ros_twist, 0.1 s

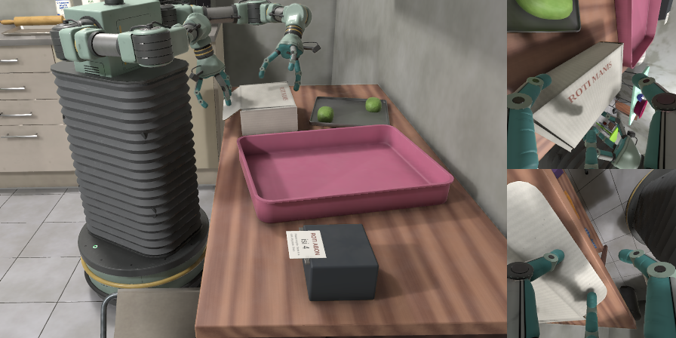R 394 48 865, 22 14 -96, -87 48 -13, 91, tips 0 -53 146, 46 26 146, -46 27 146. L 561 177 930, 12 -71 -69, 62 -49 61, 130, tips 0 74 147, 63 -37 147, -63 -37 147. Base. Camera 1203 -1128 1347, -45 76 -46, 87 50 -2

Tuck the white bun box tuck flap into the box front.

right_twist: {linear: {x: 0.013, y: 0.013, z: -0.058}, angular: {x: 0.00, y: 0.00, z: 0.00}}
right_gripper: {position: 0.091}
right_thumb: {thumb_x: 0.000, thumb_y: 0.000, thumb_z: 0.000}
right_index: {index_x: 0.000, index_y: 0.000, index_z: 0.000}
right_middle: {middle_x: 0.000, middle_y: 0.000, middle_z: 0.000}
left_twist: {linear: {x: -0.001, y: -0.039, z: -0.041}, angular: {x: -0.05, y: -0.14, z: -0.12}}
left_gripper: {position: 0.131}
left_thumb: {thumb_x: 0.000, thumb_y: 0.000, thumb_z: 0.000}
left_index: {index_x: 0.000, index_y: 0.000, index_z: 0.000}
left_middle: {middle_x: 0.000, middle_y: 0.000, middle_z: 0.000}
cmd_vel: {linear: {x: 0.000, y: 0.000}, angular: {z: 0.00}}
